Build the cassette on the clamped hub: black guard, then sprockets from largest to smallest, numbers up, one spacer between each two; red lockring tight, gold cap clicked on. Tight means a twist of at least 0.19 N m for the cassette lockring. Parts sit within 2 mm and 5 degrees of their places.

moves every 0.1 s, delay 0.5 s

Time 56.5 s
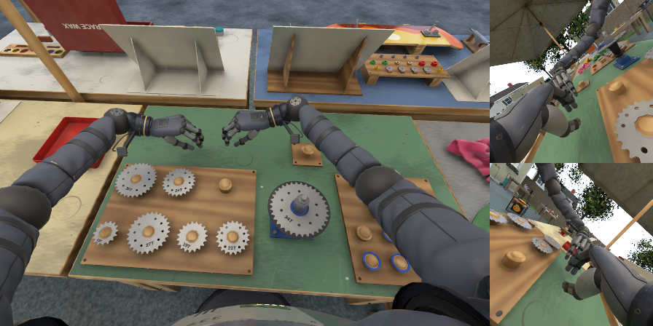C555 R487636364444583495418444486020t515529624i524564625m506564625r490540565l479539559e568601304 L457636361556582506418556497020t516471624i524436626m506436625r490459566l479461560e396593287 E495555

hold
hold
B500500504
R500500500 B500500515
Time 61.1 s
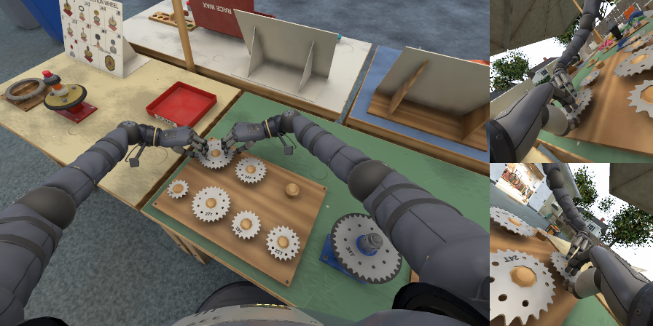C555 R485648364444582495419444486015t515532625i523561625m506562625r491540563l479539556e563600307 L460648362557582506418557497014t515468624i524439626m506439625r490460562l479461556e404597289 E495555

Rr499501498l500501498 L500500500
R499497500e501494501 L500496500e497494499
R499489500e501487501 L500489500r499499499l500499499e497487499
R500480500i500498499r500501499l500501499e501481501 L500481500e498482499
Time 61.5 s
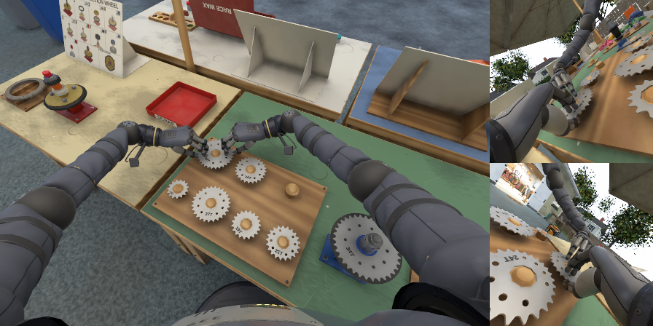C555 R485648364443582495419443486014t516532625i524561625m506561625r491540560l479539554e563600307 L460648362557582506418557497014t515468624i524439626m506439625r490460559l479461554e404597289 E495555

R500475499e502479500 L501475499e497479498
R500474500e502478500 L501474499r500499499l500499499e496478498
R500477500t500512496r500501499l500501499e501479501 L500477500e498479499
R500480500e500479500 L500480501e499480500
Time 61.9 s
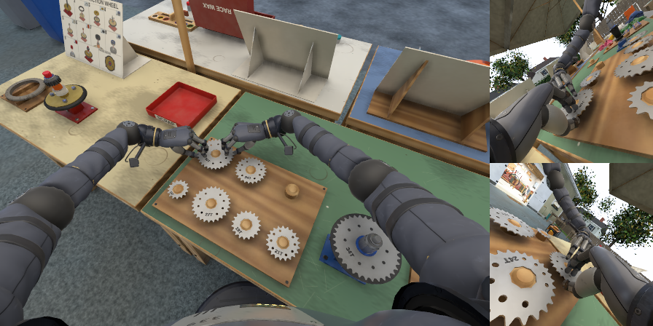C555 R485648364444582495419443486013t515532625i523559625m506561625r490541558l478540552e564600306 L460648362557582506418557497013t515469624i524441625m506439625r490458557l478459552e403598288 E495555

R500482500e499480500 L501482501e500480500
R500481500e500480500 L501481500e499480500
R499481499e500480500 L501481500e499481499
R499482500e499480500 L500482500e500481499
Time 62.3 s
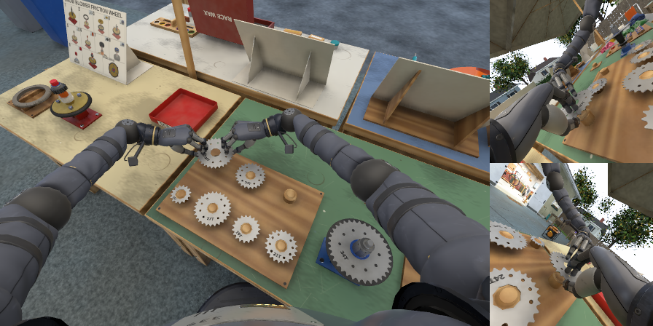C555 R485646364444582495419443486013t515532625i523558625m506561625r490542557l478542551e565600307 L460646362557582506418557497013t515469624i524441625m506440624r490457556l478458551e402598288 E495555

R500487500e496481500 L500487500e503482500
R500494500e496489500 L501494500e503490500
Re498497500 Le500497499
L500500500
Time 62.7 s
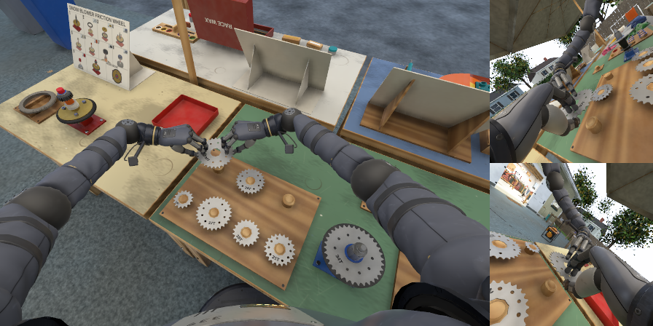C555 R485646364444582495419443486013t515532624i523558624m506560624r490542556l478542551e565599307 L460646362557582506418557497013t515469624i524442625m506440624r490457556l478458551e402596288 E495555

Lt501488496i499503498
hold
hold
B500500493
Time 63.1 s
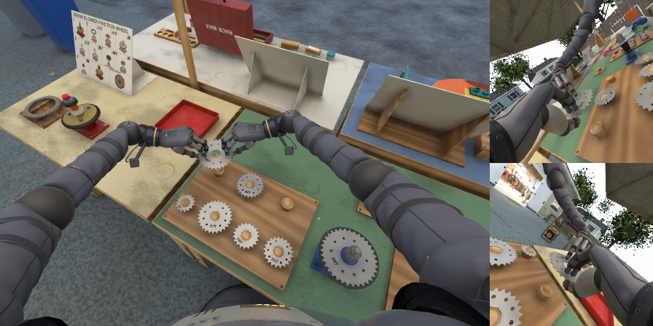C555 R485648364444582495419443486013t515532624i523558624m506560624r490542556l478542551e564599307 L460648362557582506418557497013t515469624i524442625m506440624r490457556l478458551e404597289 E495555

B500500481
R501500500 L502500500 B500500468
B500500456
B500500445
R502500500 L503499500i500502500 B500500437
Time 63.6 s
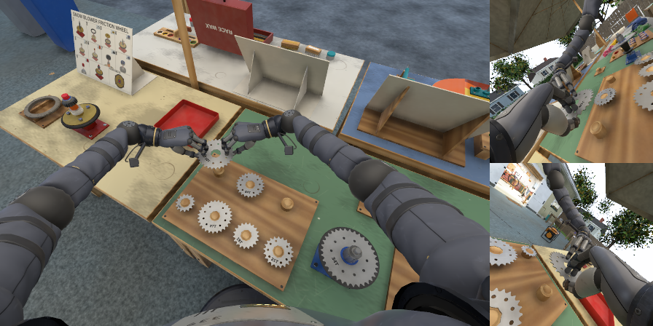C555 R485648364443582495419443486013t515532624i523558624m506560624r490542556l478542551e564599306 L460648362557582506418557497012t515468624i523442624m506440624r490457556l478458551e404597289 E495555

B500500431
B500500428
R500499499t500513496i500500501r500501499 B500500427
B500500429
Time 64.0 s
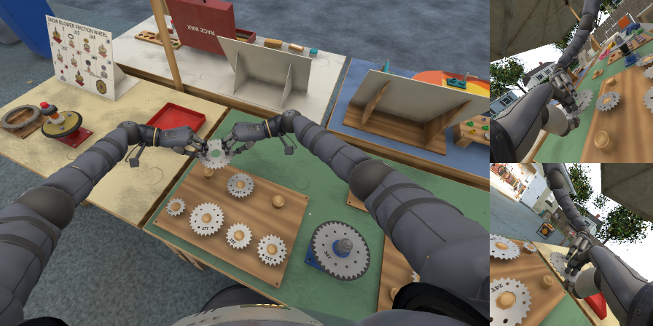C555 R485648364444582495419444486013t515532624i523558624m506560624r490542556l478542551e566599305 L460648362557582506418557497013t515468624i523442624m506440624r490457556l478458551e406597291 E495555

B500500432
B500500439
B500500448
L499500500 B500500458
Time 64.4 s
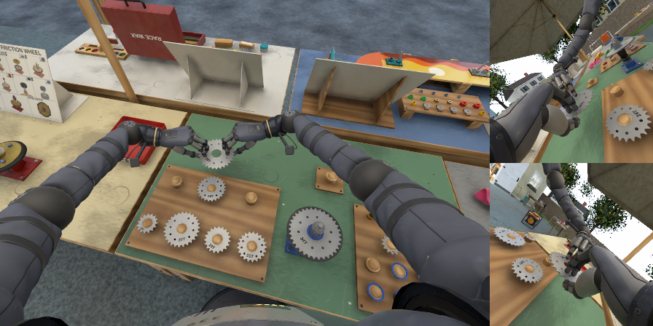C555 R485648364443582495419443486013t515532624i523558625m506560624r490542556l478542551e564599306 L460648362557582506418557497012t515468624i523442625m506440624r490457556l478458551e404597289 E495555

R497500500 B500500470
B500500483
R497499499 L498500499
R497499499
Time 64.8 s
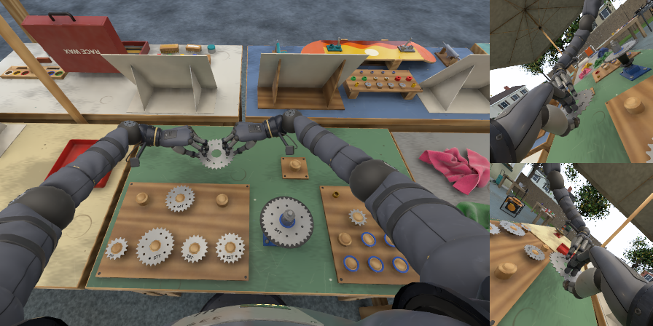C555 R485648364443582495419443486013t515532624i523558625m506560625r490543556l478542551e565599305 L460648362557582506418557497012t515468624i523442625m506439624r490457556l478458551e405597290 E495555

hold
hold
hold
R505498495500500500500 L505498494500500500500
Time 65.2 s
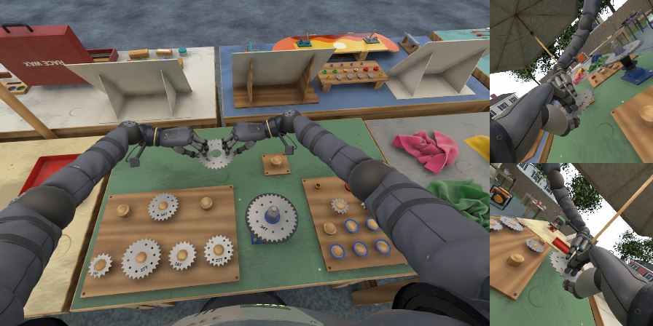C555 R485648364443582495419443486013t515532624i523558625m506560625r490543556l478542551e563599306 L460648362557582506418557497012t515468624i523442625m506440624r490457556l478458551e403597289 E495555

R509495489500499500500 L509495488500499500500t500488496i500501500
R515493482500498500500 L515492480499498501500
R520490475499498499500 L520490473499497501500
R524489470499497499500 L525488468499497500500
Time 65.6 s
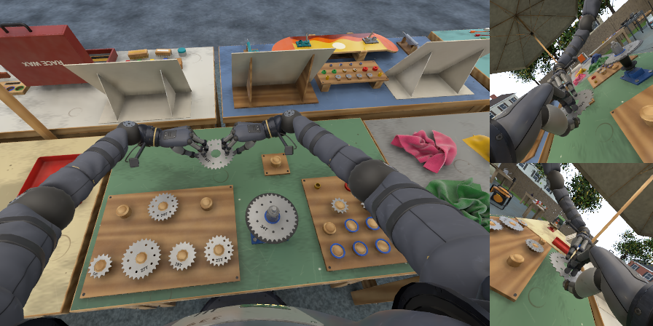C555 R485648364443582495419443486013t515532624i523558625m506560625r490543556l478542551e564599307 L460648362557582506418557497013t515469624i523442625m506440624r490457556l478458551e404597289 E495555

R527487468499497500500 L527486465499497500500e478500477
R527487468498497500500 L527486464499497500500e480497480
R527488468498496499500 L527487464499497500500e483497483
R527488468499496499500e536491482 L527487464499497500500e486496487
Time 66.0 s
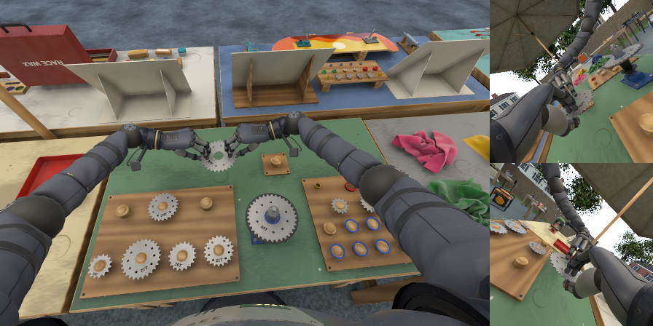C555 R490646358443582493419443485013t515532624i523558625m506560625r490543556l478542551e576602301 L465646355557582506418557495012t515468624i523442625m506439624r490457556l478458551e396599280 E495555

R527488468499497499500e534489480 L527486464499497500500e488494490
R527488467499497499500e531488479 L528486464499497500500e490493494
R527489467498496499500e529488479 L528488464499498500500e492491498
R526490469498496499500e527487479 L526489465499498500500e493489504
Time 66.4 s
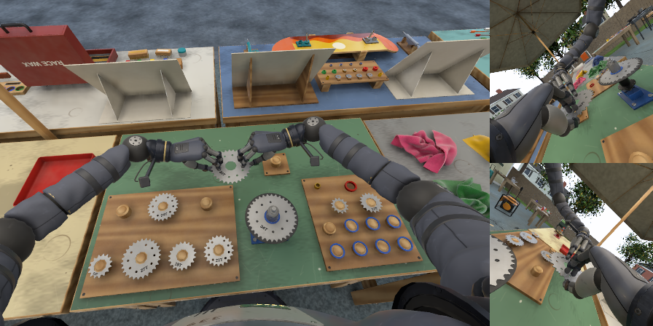C555 R502640344444582490420443482013t515532624i523559625m506561625r490543556l478542551e593601293 L476640340557582508419557490012t515468624i523442625m506439625r490457556l478458551e387599271 E495555

R525492471499497500500e524487479 L525491468499497501500
R521496475499497499500e520488481 L521495472499498501500
R518498479e515489485 L518497477499498500500
R515501483499498499500e512492487 L515499481m500504498
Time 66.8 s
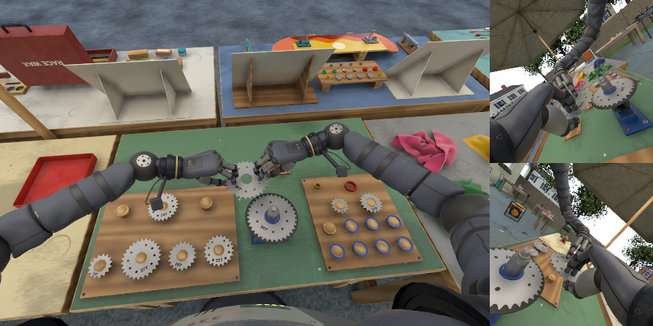C555 R515634328445582485421443478013t515532624i523559626m506561625r490543556l478542551e608596283 L490634322556582510419557485012t515468624i523442625m506439625r490457556l478458551e383596268 E495555

R512502486e510493490 L512501484
R507507490e505497494 L507507489
R503512495e500502497 L502512495
R500514499e497505500 L500513499
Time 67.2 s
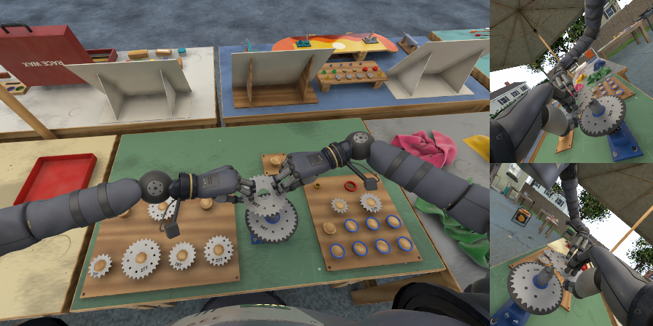C555 R524632317446582482421443476013t515532624i523559626m506561625r490543556l478542551e617591274 L499631311556582511420557481012t515468624i524441625m506439625r490457556l478458551e381589274 E495555

R500513500e497504501 L500511501
R500508500 L500507501
hold
hold
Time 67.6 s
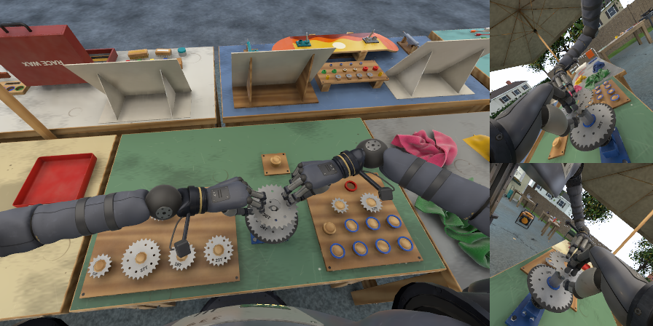C555 R529634312446582481422443476013t515532624i524559626m506561625r490543556l478542551e619590271 L504633305556582511420557480011t515467623i524441625m506440624r490457556l478458551e383593273 E495555

R499500500501500497500 L500501499500500499500e500491509
R499500500502500496500 L499503501501500498500e501481518
R500503501 L499504502e502484516
R500505501 L499505501500500500500e502493508
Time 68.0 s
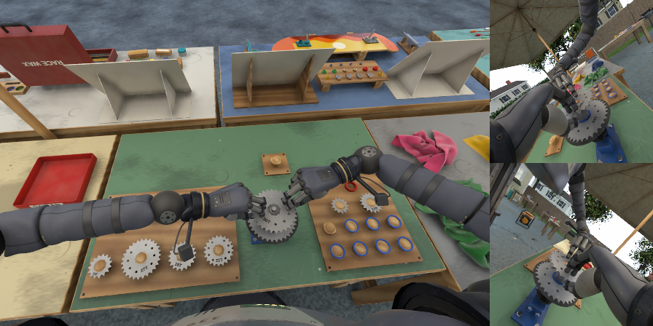C555 R529638311446582481422442476013t515532624i524559626m506561625r490543556l478542551e619591271 L504637304556582511420557480011t515467623i524441625m506440624r490457556l478458551e384593274 E495555

R500505499 L499505500e502498503
R500505499 L499504500
R499504500i499498499 L499504500
R499504500 L500504500
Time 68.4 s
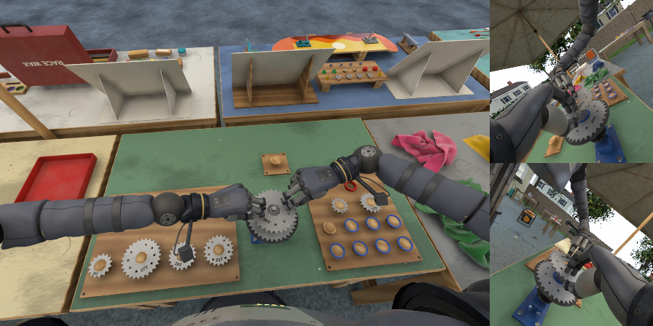C555 R529638312448583482420445475014t515532624i524559626m506561625r490543556l478542551e619591271 L504638305558581512422559481011t515467623i524442625m506440624r490457556l478458551e385587279 E495555

R500504500 L500503500t500489497i500502500m499502500
R500504500 L500504500
R500506499 L500506500
R500507499 L500507500
